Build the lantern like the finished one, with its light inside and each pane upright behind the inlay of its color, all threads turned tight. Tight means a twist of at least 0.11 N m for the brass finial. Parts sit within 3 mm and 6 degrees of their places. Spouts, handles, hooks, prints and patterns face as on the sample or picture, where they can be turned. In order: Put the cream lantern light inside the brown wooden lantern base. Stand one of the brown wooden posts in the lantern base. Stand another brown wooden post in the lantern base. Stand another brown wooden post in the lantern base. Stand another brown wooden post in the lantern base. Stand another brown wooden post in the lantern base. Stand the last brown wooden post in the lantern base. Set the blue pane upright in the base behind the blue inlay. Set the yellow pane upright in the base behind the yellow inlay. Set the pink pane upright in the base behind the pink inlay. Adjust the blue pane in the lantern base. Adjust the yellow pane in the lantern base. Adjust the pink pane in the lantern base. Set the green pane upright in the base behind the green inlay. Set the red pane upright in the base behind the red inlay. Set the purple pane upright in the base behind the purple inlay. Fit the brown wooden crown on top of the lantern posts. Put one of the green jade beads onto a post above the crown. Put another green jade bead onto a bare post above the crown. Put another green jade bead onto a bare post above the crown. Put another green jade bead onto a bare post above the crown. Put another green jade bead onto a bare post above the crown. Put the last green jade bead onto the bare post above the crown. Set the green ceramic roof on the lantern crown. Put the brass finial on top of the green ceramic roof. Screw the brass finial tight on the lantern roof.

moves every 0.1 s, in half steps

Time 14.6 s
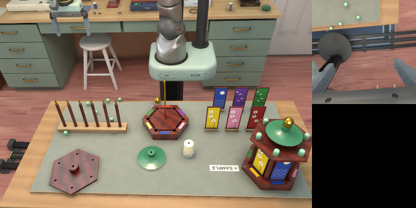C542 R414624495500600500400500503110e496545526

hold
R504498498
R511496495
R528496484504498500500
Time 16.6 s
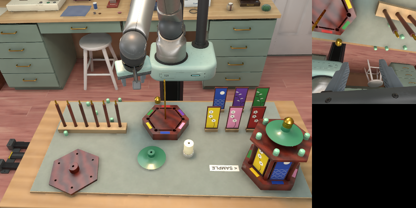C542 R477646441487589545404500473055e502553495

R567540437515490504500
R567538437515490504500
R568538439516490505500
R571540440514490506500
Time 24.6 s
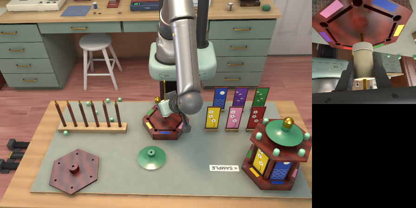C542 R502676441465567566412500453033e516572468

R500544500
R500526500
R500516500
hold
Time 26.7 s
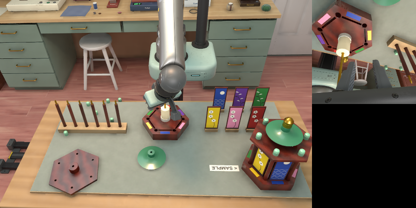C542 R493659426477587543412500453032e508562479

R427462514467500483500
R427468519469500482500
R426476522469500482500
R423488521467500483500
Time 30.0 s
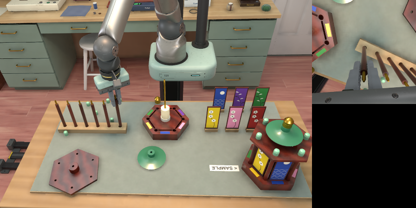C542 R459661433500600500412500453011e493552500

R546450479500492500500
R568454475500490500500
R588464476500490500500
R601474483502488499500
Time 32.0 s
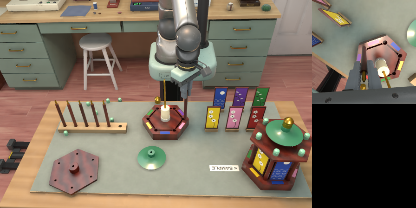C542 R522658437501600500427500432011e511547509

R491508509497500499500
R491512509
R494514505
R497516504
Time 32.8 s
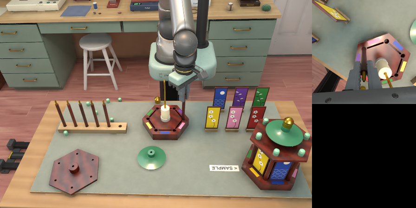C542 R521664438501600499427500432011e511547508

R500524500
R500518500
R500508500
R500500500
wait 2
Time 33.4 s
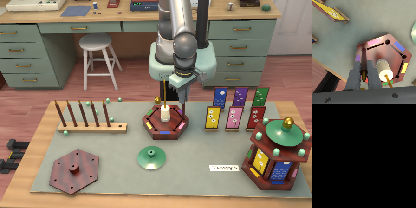C542 R521666438501600499427500432011e511548506

R500500500500500500510
R500500500500500500504
hold
hold
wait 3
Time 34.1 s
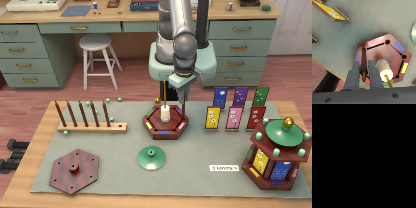C542 R521666438501600499427500432015e511548506

R500492500
R500480500
R500464500
R500454500
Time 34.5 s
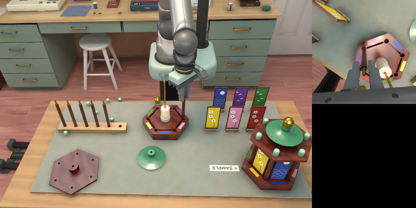C542 R521662438501600499427500432015e511547509

R500448500
R496446497
R486452489500502500500
R472462480500506500500
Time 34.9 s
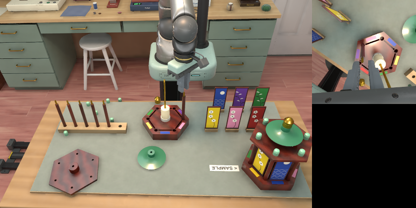C542 R520650437501600499427500432015e511545515

R451472469502512499500
R431480461502518499506
R415486460500522500500
R409490465500524500505
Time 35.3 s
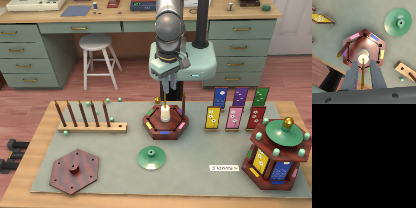C542 R505645430501600499419500442021e508546511

R404494474501526502500
R401500481501526502504
R398502493500524500500
R399506504500524500500
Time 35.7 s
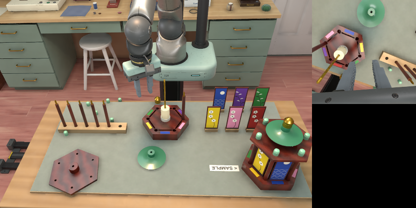C542 R483645425501600500409501459030e503548506

R401512512499524503500
R403516515499524503500
R403520522500524500500
R408526526500522500500
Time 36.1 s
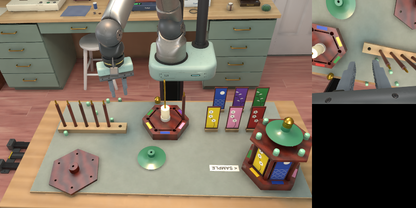C542 R462648429500600500403500476030e497550503

R422532523501518502500
R438532520501512502500
R462526513500506500500
R481516507
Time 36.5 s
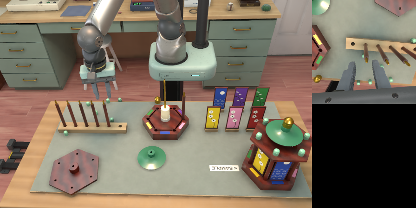C542 R448654433500600500401500486030e492553500

R493508504
hold
hold
hold
R501508497
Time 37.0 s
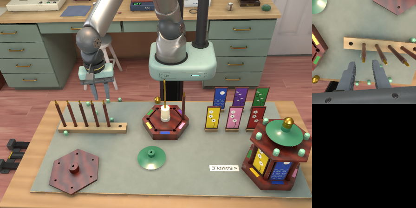C542 R447656434500600500401500486030e491553499

R501518497
R502534499
R502546499e484510486
R502548499
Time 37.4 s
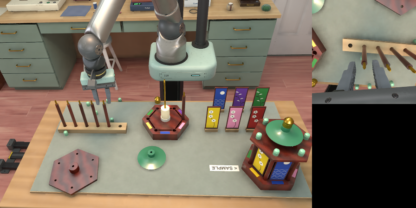C542 R447662433500600500401500486030e489554497

R500542500
R500528500
R500516500
hold
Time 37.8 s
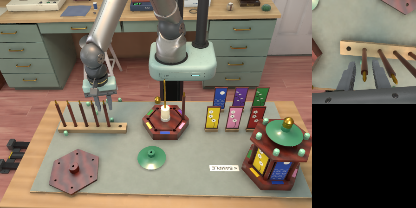C542 R447669433500600500401500486030e487556494

hold
R500500500500500500470
hold
hold
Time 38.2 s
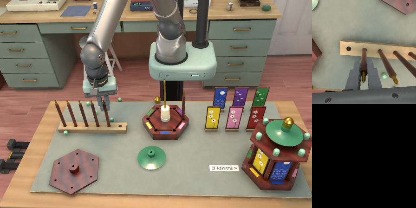C542 R447669433500600500401500486011e487556494

hold
hold
R500494500
R500486500
R500474500
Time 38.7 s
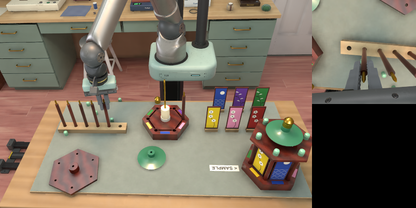C542 R447667433500600500401500486011e487556495

R500466500
R511462504
R526462507500504500500
R549466513500512500500
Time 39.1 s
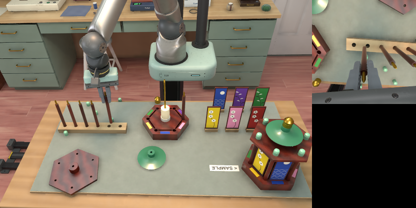C542 R451659435500600500401500489011e491553499

R569472521500518500500
R586480528502522499500
R595488533502524499500
R598494534500526500500
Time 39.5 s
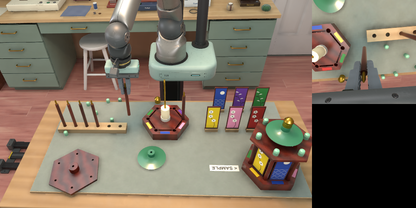C542 R471655441500600500400500506011e500548509

R600498535500526500500
R599502533502526499500
R600504530502526499500
R600502526499526498500
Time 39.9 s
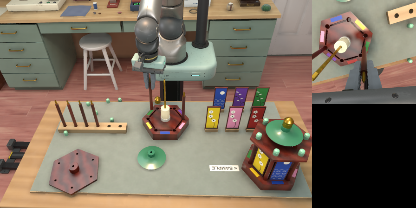C542 R493656448499600500403499526011e508544519

R598502522499524498500
R586506515500518500500
R569508508500510500500
R543508505
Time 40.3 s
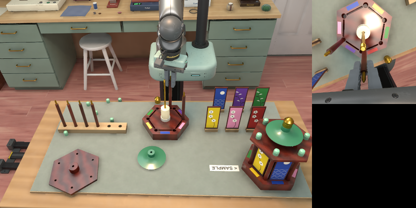C542 R510657451499600500407499537011e511544523

R521508503501502497500
hold
R502502499500500500500
hold
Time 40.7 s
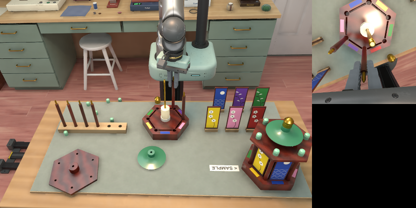C542 R512658451500600500407500537011e512544523

hold
R500502504
R502504508
R504508512499500498500
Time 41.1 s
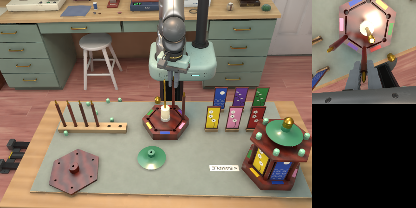C542 R512658452500600500407500537011e512544523

R504512512
R504514507
R502514504
R500518500
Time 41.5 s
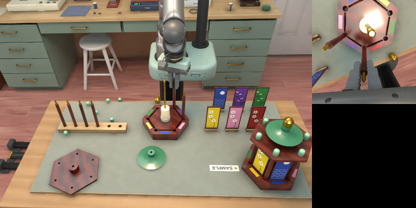C542 R513662454501600500407501537011e512544523

R500520500
R500522500
R500526500
R500524500
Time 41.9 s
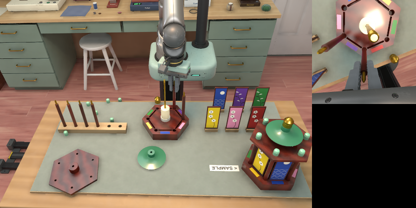C542 R513665454501600500407501537011e511544520

R500516500
R500506500
R500502500
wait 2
R500500500500500500510
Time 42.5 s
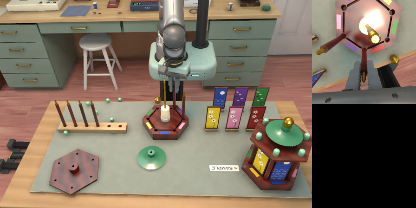C542 R513666454501600500407501537011e511544519

R500500500500500500504
hold
hold
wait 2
R500492500
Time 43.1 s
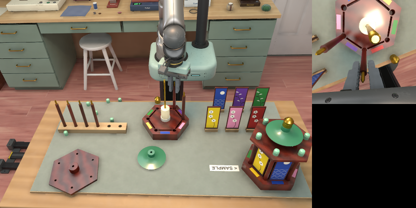C542 R513666454501600500407501537015e511544519

R500482500
R500466500
R498452501
R497446499
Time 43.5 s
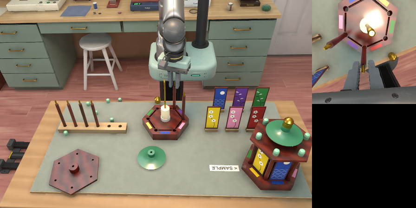C542 R513659454501600500407501537015e512543525

R493446499
R478450496500498500500
R459454494500496500503
R436464488500496500500
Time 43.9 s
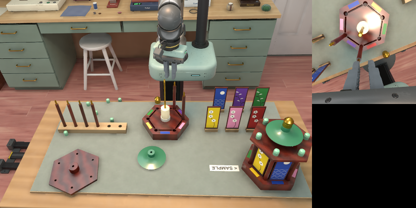C542 R508647453501600499407501536018e512543531

R418474483500496500504
R406484478500494500500
R402492475501492502505
R403500472501492502500
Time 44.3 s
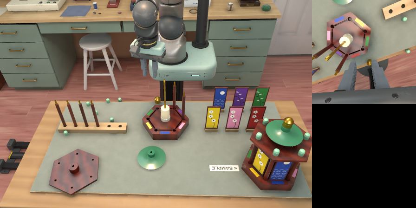C542 R488643448501600500405501531027e509543526

R402508471501494502503
R402512471501494502500
R404514470500494500500
R404516470498494501500
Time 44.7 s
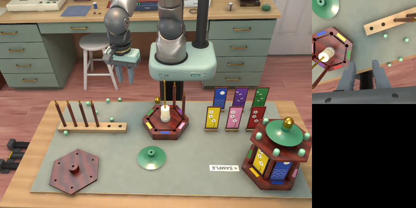C542 R466645442501600500404501527030e503546513

R404520470499494503500
R406522473499494503500
R410524476500494500500
R421528481500496500500
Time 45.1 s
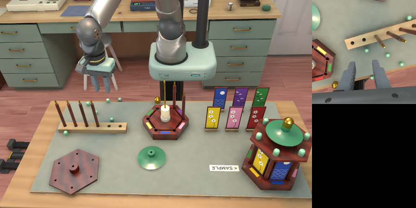C542 R446650436501600500402500522030e493551501

R436530485498496501500
R461522493
R481514498
R495506498
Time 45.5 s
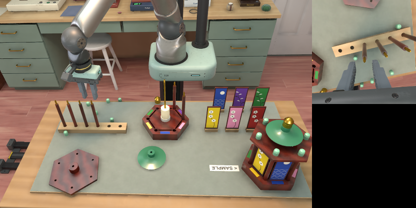C542 R436655434500600500402500520030e488555496

hold
hold
hold
R502510499
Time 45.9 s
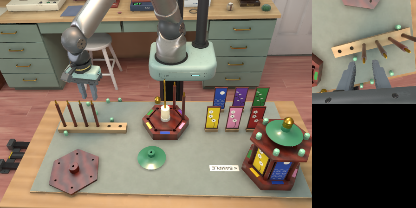C542 R436656434500600500402500520030e488555496

R503520501
R501536502501502502500
R501546502
R500548500500500500500
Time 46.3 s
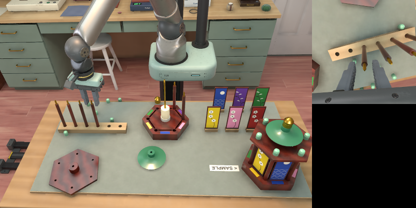C542 R436664434499600500402499521030e486557493

R500542500
R500528500
R500516500
hold
